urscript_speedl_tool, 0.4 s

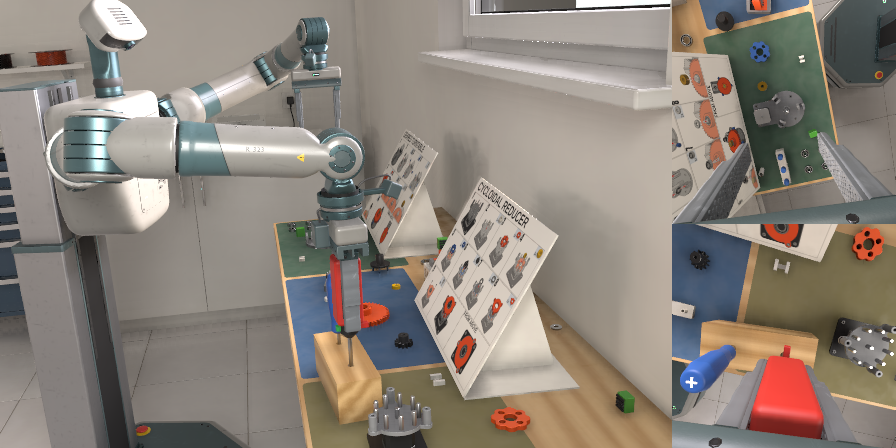R -10 453 1047, 0 100 0, 21 0 -98, 42. L -62 293 1928, 0 100 0, -100 0 -4, 83. Base. Camera 606, -2 28 96, 100 6 0

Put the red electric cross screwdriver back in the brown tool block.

speedl(in_tool([-0.001, 0.000, 0.048, 0.00, 0.00, 0.00]), a=5) # right
rq_move(215) # right
speedl(in_tool([0.000, 0.000, 0.000, 0.00, 0.00, 0.00]), a=5) # left
rq_move(89) # left
set_base([0.000, 0.000, 0.000])
